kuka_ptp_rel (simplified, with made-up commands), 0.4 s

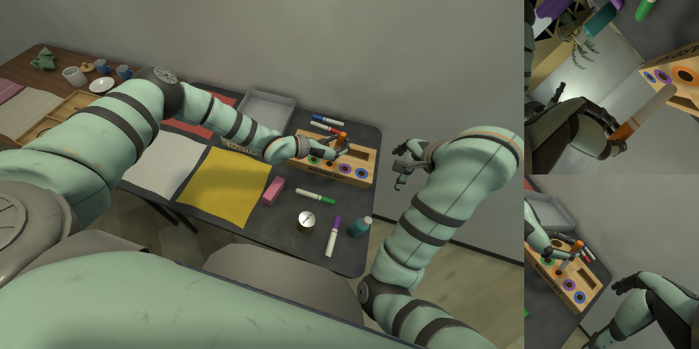R joints 21 -7 5 130 47 -143 52, 422 -200 232, 0 0 -100, 100 0 0, 81, tips 13 -10 103, 18 89 104, 3 90 105. L joints 76 31 -108 85 -73 -40 90, 516 -72 181, 87 -48 -10, 48 88 2, 13, tips 12 -26 105, 18 -51 106, 4 -51 106. Torso joints 341. Base. Head 17 57. Camera 79 21 655, 48 16 -86, 30 -96 -1

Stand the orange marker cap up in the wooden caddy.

R: PTP_REL {A1 -0.15, A2 0.14, A3 -0.13, A4 -0.04, A5 -0.07, A6 0.26, A7 -0.02}
L: PTP_REL {A1 -0.61, A2 -1.49, A3 -1.26, A4 -2.64, A5 -1.38, A6 -1.40, A7 2.39}
L: GRIP(0.0)
